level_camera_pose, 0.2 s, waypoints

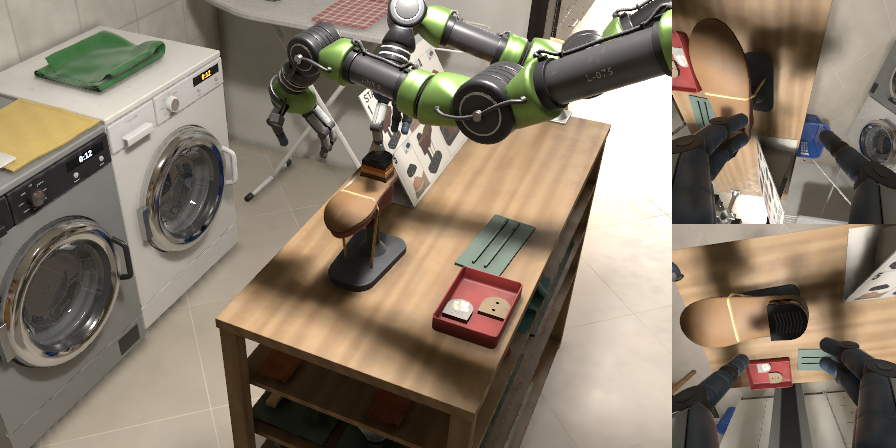R 103 722 1342, 3 100 -3, 48 1 88, 77, tips 0 -48 146, 12 47 146, -12 47 146. L -66 725 1320, 16 97 17, -89 6 46, 78, tips 0 48 146, 12 -47 147, -12 -47 147. Base. Camera 1019, 0 57 82, 100 1 0
R526681585503600497548501588077t500500500i500500500m500500500 L483681580516597517411506546078t500500500i500500500m500500500 B500500500

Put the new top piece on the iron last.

R538674575510599491545503589078i500501500m500501500
